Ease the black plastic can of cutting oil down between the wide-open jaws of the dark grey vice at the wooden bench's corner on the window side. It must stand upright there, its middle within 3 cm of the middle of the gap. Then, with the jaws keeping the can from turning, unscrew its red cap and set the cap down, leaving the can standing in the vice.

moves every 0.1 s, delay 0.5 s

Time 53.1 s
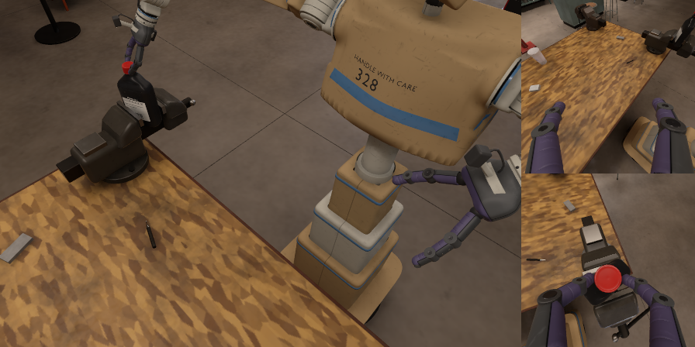C550 R403652485451584477458500591042t500470645i500529646e486598523 L564613321427568504504499600126t500575646i500426647e664588317

R502498500499504503500
R502497501498509505500
R503497501498513507500
R503498499498515508500
R503499498498516508500
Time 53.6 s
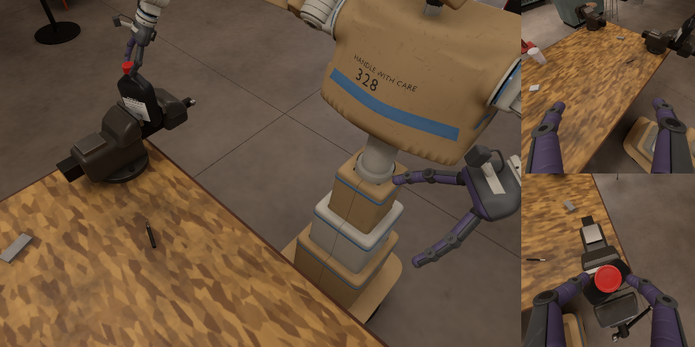C550 R403652485451584477458500591053t500465646i500534647e486598523 L564613321427568504504499600126t500575646i500426647e664588317

R503499499499517507500
R503499499499517507500
R503499498499516507500
R502499498500517506500
R502498499501517505500
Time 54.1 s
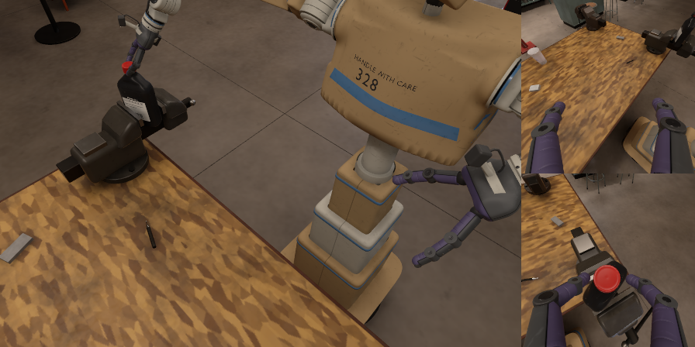C550 R403652485437576488481499598053t500465646i500534647e489603528 L564613321427568504504499600126t500575646i500426647e664588317

R502498498501517505500
R502499498501517505500
R502499498501518504500
R502498498502518504500
R501498498502518503500
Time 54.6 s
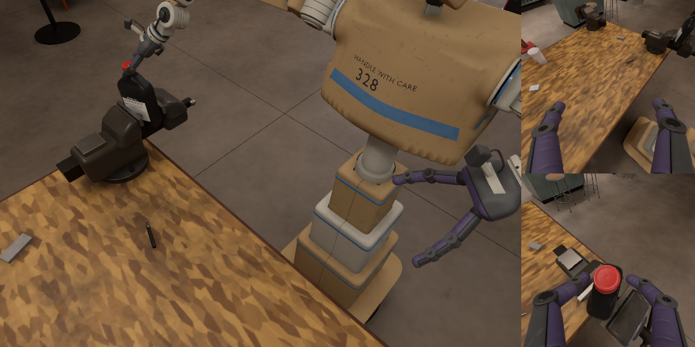C550 R403652485428569507510500600053t500465646i500534647e486600524 L564613321427568504504499600126t500575646i500426647e664588317

R501499498501518502500e490490452
R501499498501518502500e494488449
R501497499501518501500e497491448
R501497499501516501500
R502498499500513501500e500501462
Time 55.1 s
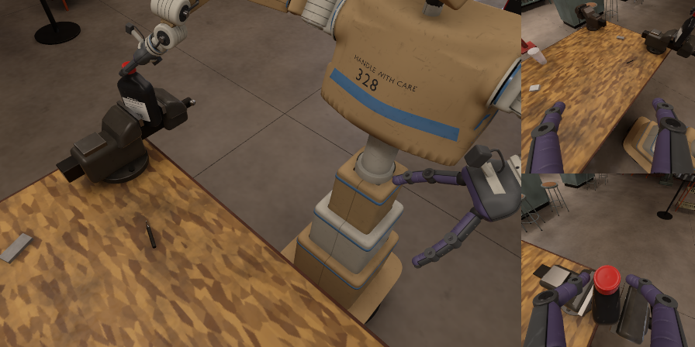C550 R403652484429562533541500591053t500465646i500534647e479593507 L564613321427568504504499600126t500575646i500426647e664588317

R502498500500507500500
hold
hold
hold
hold
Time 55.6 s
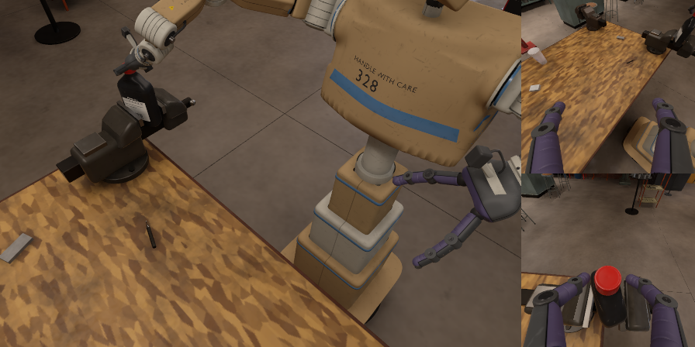C550 R403653484442560556570500572053t500465646i500534647e476589479 L564613321427568504504499600126t500575646i500426647e664588317

hold
R502499500
R503499500
R503498500
hold
hold
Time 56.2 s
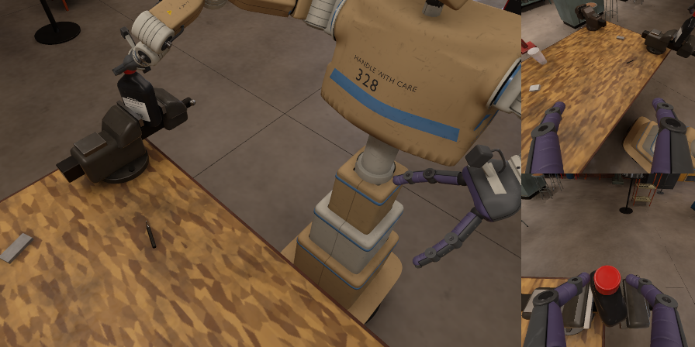C550 R403652484444560557571500571053t500465646i500534647e476588478 L564613321427568504504499600126t500575646i500426647e664588317

R501499500t500503500i500496500
R500499500t500505499i500492498
R500499500t500520495i500471491
Rt500505500i500495500
R502499501499500500500t500503501i500503501
Rt500513497i500480494
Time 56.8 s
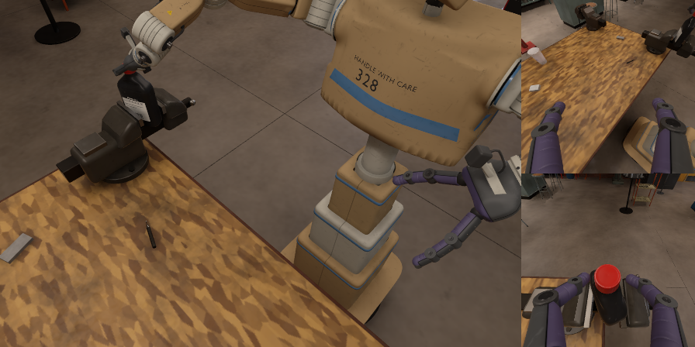C550 R404652483444560557571500571053t500465646i500534647e476588477 L564613321427568504504499600126t500575646i500426647e664588317

Rt500530487i500456477
Rt500540476i500443459
R502498501500495500500i500445460
R502498502500489500500t500541476i500444459
R502498503500484501500t500538479i500445463
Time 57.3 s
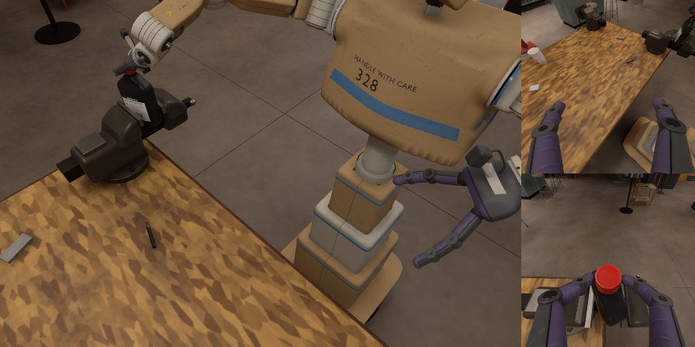C550 R403652483444560556571500571037t500473645i500527646e476589477 L564613321427568504504499600126t500575646i500426647e664588317

R503498503500482501500t500534482i500449468
R503498503500481500500e505505545
R502498503500480500500t500538479i500445462e507515551
R502498503500480500500t500539477i500443459e510522552
R502498502499481500500e513526548
